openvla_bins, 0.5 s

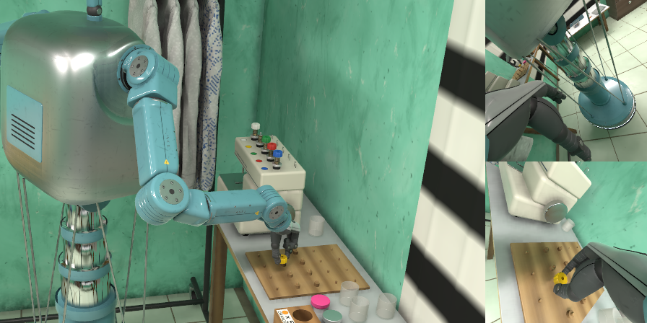R 103 244 1811, -7 91 40, 64 -27 72, 12, tips 15 27 124, 15 65 126, 7 44 66. L -517 34 2173, -13 88 45, -61 -43 67, 96, tips 15 12 123, 21 -106 124, 4 -106 125. Base. Camera 1752, 6 -92 -40

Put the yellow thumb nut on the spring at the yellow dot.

152 47 143 128 128 128 0 129 130 128 129 127 128 128 128 128 128 128 128 128 128 128 255 128 128 128 128 128 128 128 128 128 128 128 128
